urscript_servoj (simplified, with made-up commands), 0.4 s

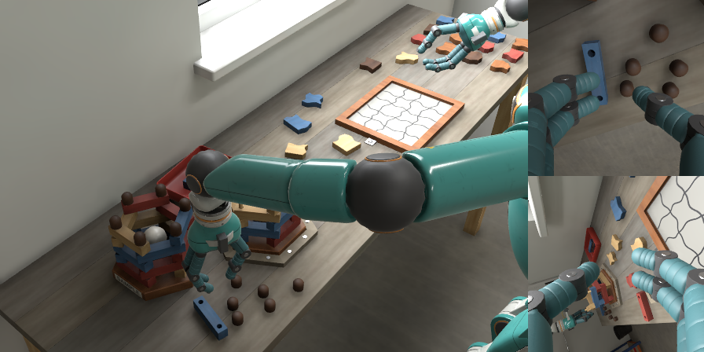R joints 95 88 -103 124 34 -5 -123, 488 -165 197, 56 66 -51, -33 -39 -86, 28, tips 0 -23 146, 12 22 147, -12 22 147. L joints 74 96 -88 80 -73 68 -112, 405 586 95, -1 0 -100, -33 -94 0, 28, tips 0 23 145, 12 -22 146, -12 -22 147. Torso joints 477. Base. Camera -150 1027 924, 54 -54 -65, -71 -70 0
right: servoj([1.6497, 1.5308, -1.8021, 2.1706, 0.5941, -0.0919, -2.1497])
right: rq_move(199)
right: set_thumb([0.000, -0.023, 0.146])
right: set_index([0.012, 0.022, 0.147])
right: set_middle([-0.012, 0.022, 0.147])
left: servoj([1.2986, 1.6762, -1.5312, 1.3987, -1.2719, 1.1801, -1.9598])
left: rq_move(198)
left: set_thumb([0.000, 0.023, 0.145])
left: set_index([0.012, -0.022, 0.146])
left: set_middle([-0.012, -0.022, 0.147])
set_torso([0.477])
set_base([0.000, 0.000, 0.0000])

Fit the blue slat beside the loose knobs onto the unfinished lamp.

right: servoj([1.6515, 1.5323, -1.8023, 2.1717, 0.5945, -0.0915, -2.1501])
right: set_thumb([0.000, -0.023, 0.145])
left: servoj([1.2191, 1.6278, -1.5546, 1.2838, -1.2338, 1.1001, -1.9058])
left: set_middle([-0.012, -0.022, 0.146])
